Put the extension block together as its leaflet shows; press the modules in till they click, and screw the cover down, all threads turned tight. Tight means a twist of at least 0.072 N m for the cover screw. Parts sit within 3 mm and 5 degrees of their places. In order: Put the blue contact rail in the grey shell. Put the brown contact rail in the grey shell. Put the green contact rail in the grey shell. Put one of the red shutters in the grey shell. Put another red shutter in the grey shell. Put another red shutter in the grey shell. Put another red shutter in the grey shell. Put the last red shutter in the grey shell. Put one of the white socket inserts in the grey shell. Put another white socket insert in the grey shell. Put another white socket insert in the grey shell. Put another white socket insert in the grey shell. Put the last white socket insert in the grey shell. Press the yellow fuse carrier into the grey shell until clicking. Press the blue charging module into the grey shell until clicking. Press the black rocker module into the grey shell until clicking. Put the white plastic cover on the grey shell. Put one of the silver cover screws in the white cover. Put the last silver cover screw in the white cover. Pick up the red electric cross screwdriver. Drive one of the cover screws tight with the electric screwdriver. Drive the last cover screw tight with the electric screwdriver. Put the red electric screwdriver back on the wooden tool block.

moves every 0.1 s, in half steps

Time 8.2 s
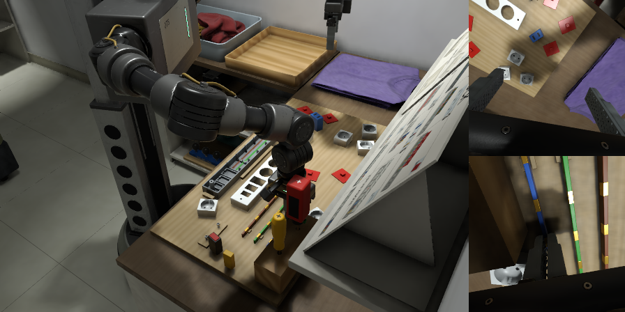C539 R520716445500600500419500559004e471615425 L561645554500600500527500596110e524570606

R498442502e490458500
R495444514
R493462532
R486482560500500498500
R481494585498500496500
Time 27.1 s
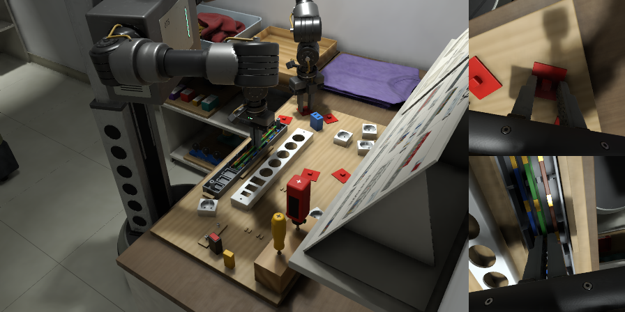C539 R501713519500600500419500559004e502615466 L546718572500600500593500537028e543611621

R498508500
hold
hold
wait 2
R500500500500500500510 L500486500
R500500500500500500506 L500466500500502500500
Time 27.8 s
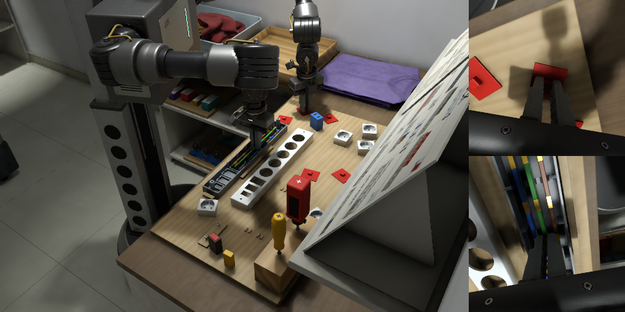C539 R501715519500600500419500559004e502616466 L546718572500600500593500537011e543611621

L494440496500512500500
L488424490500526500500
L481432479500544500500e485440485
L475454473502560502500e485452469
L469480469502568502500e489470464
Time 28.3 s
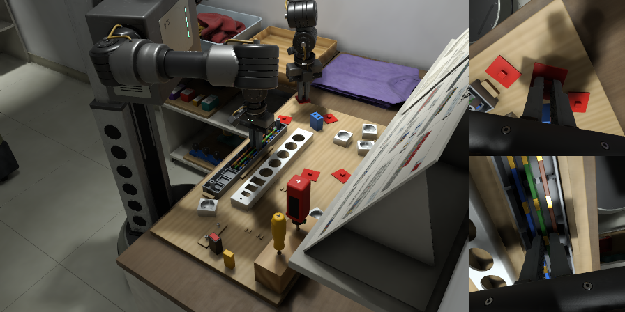C539 R501715520500600500419500559009e502616466 L543705570500600500599500517011e540599619

R500498500 L471492467500572500500e491482462
R500488500 L469498467500572500500
R500474500 L469500469500572500500
R508464494500494498500 L467500469500572500500
R522466487500488500519 L469500467498572500500
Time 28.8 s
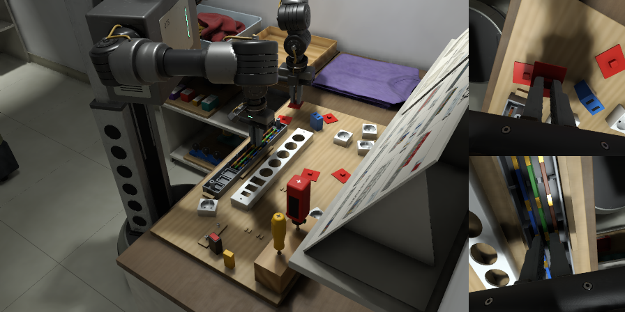C539 R501712519500600500419500559009e501613466 L536703562500600500591500458011e538596610

R547478474500474500500 L469500467498572500500e487488460
R571490461500462500500 L469500467500572500500
R590498449500450500500 L469500467500572500500
R596500443500446500500e491488486 L469500467500572500500
R602500444500442500500 L469500469500572500500
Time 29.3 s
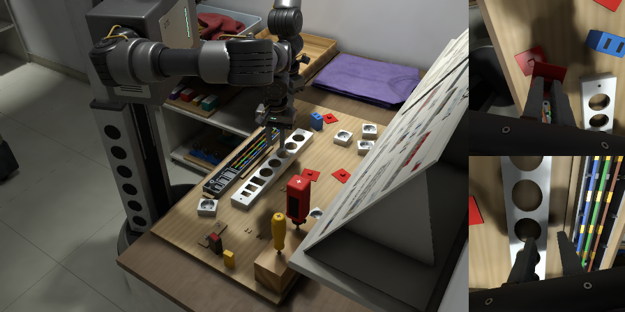C539 R516708511500600500406500534028e498609460 L529703554500600500551500414011e535594600

R602500444500442498500 L469500469500572500500
R604500444500442498500 L469498469500572500500e481488459
R602500444500442498500 L469500467500572500500e480486457
R602498444498442498500 L469500467500572500500e478488457
R602500444498442498500 L471500467500572500500e479490461
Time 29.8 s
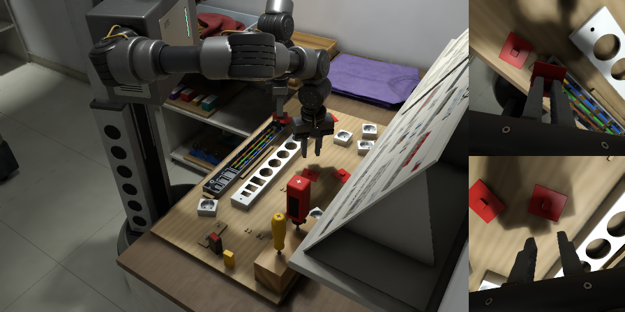C539 R543708496499600501402499482028e500608464 L521703545500600500487500401011e531591590

R598504448500444498500e520528543 L471498469498570500500e479492463
R590510451500448498500e522546543 L473500471498566500500
R567522462500462498500e521556539 L479508479500550500500e493510478
R545528476498474498500e517552535 L487516485500532500500e506528490
R520522489 L492526494e512534496
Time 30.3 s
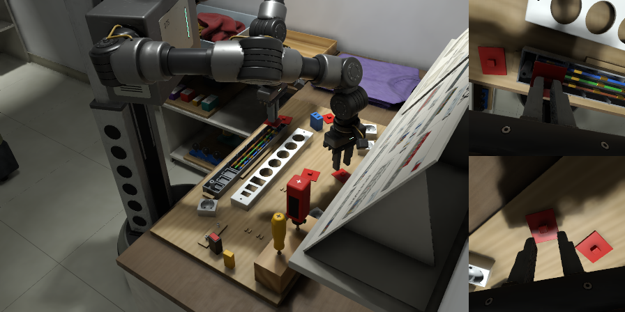C539 R561711486500600501415500448028e505618474 L515704539500600500444500417011e528592583

R508510498 L498532498e508534492
L498522500500500500500
R498500500500500500500 L498510500
R498500500
hold
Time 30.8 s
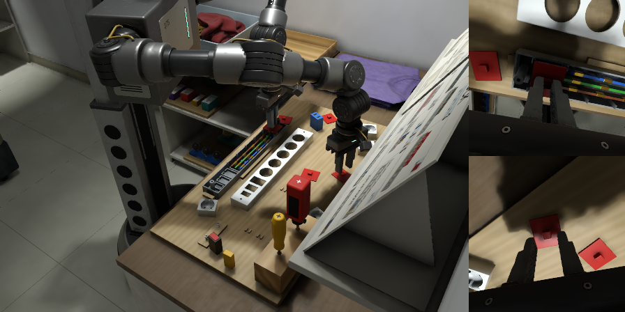C539 R562713485500600500416500446028e505619475 L515709539500600500442500419011e529597582

hold
R500506500 L500504500
R500512500 L500508500500502500500
R498522500 L500514500
R500526500 L500518500e508526500
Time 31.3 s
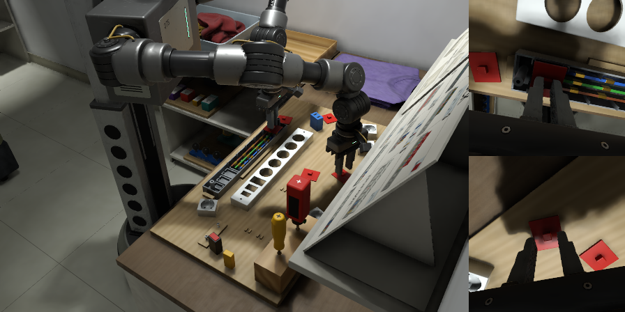C539 R562714485500600500416500446028e505621475 L515710539500600500441500419011e529598582

R500524500 L500516500e512530504
R500516500 L500510500e512524508
Le506514504
hold
R500498500
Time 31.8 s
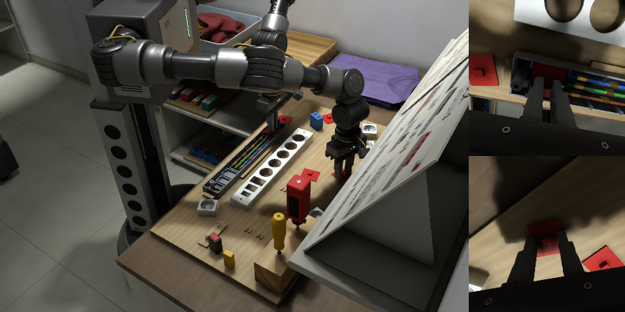C539 R562718485500600500416500446028e505624476 L515712539500600499441500419011e531603583

R500500500500500500471
hold
hold
R500500500
hold
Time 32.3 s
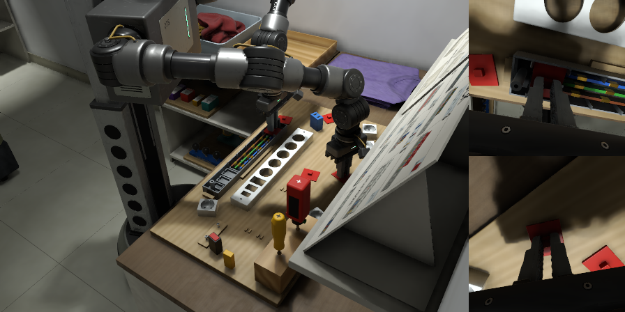C539 R562718485500600500416500446011e505624476 L515712539500600499441500419011e531603583

hold
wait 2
R500486500 L500500500500500500511
R498468502
R486446503
R468438507500496500500
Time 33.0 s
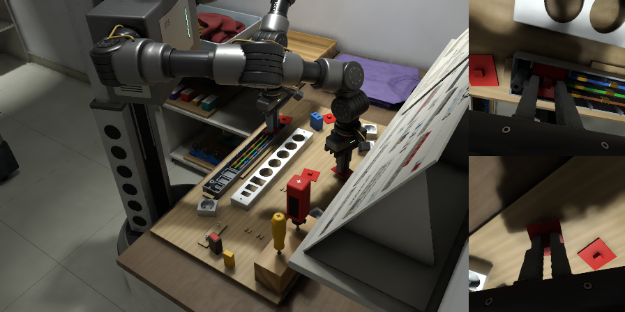C539 R562713486500600500416500446011e505619474 L515713539500600500441500419022e531603583

R436452512500490500500
R409474517500486500500
R387492522502484502500
R381498524502484502500e463478431 L500498500
R377500526500484502500e464478441 L500484500
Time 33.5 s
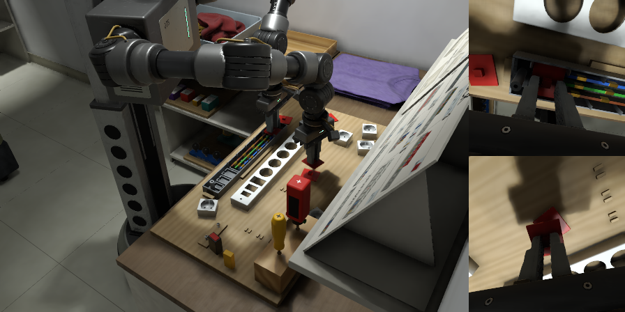C539 R538707490501600500423501436011e496610456 L515712539500600500441500419022e531603583

R375500525500482502500 L500468502
R373500525500482502500 L504456502
R373500523500482502500 L514454505500504500506
R377502524502482502500 L537470515502512500500
R377502526502482502500e489496486 L567486526500522500500
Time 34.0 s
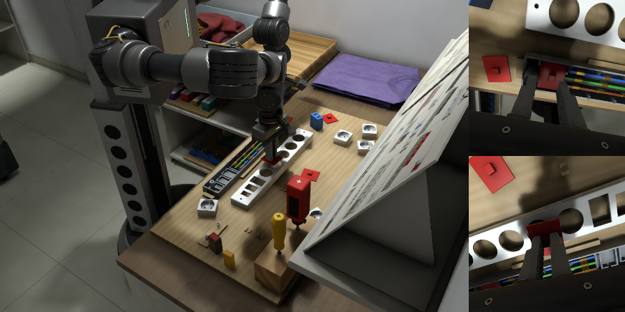C539 R508707496501600500433501426011e490608446 L519704541500600500437500422028e531596587

R379502526500484502500e498494498 L595498537500532500500
R389502524500484502500e504496506 L611500542500538500500
R415506519500488502500 L616500546500540500500e526514561
R442510512500492502500 L618500544500540500500e530530563
R470510505500496502500 L618500544500538500500e528536559
